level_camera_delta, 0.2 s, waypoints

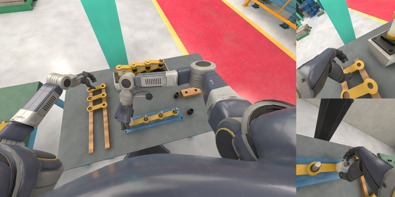R -101 583 167, 0 100 -1, -28 -1 -96, 48, tips 15 15 124, 23 79 125, 6 78 125, -10 41 60, -22 40 54. L -358 591 419, 24 97 5, 24 0 -97, 43, tips 15 -18 124, 23 -75 125, 6 -76 125, -10 -40 66, -21 -39 60. Base. Head -9 62. Camera 660, 0 88 47, 100 0 0

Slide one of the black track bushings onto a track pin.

R502464502500500500501t500500500i500499500m500500500r500499502l501499502 L500500500500500500499t500500500i500500500m500500500r500500500l500500500 B500500500
